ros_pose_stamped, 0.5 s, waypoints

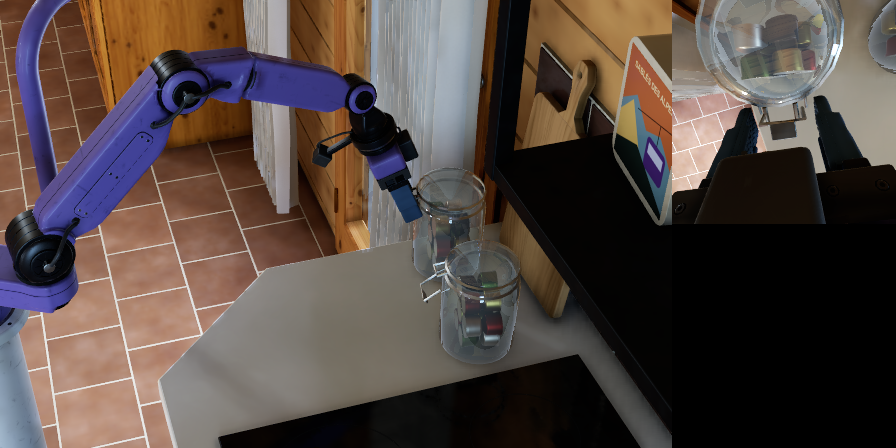R 474 465 133, 30 23 -92, 62 -79 0, 54. Camera 1033 -802 1173, -37 69 -62, 88 47 0
pose: {position: {x: 0.4743, y: 0.4646, z: 0.1327}, orientation: {x: -0.927, y: -0.321, z: -0.184, w: 0.062}}
gripper: {position: 0.0544}

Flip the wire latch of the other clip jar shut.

pose: {position: {x: 0.4636, y: 0.3974, z: 0.1414}, orientation: {x: -0.875, y: -0.370, z: -0.287, w: 0.126}}
gripper: {position: 0.0765}
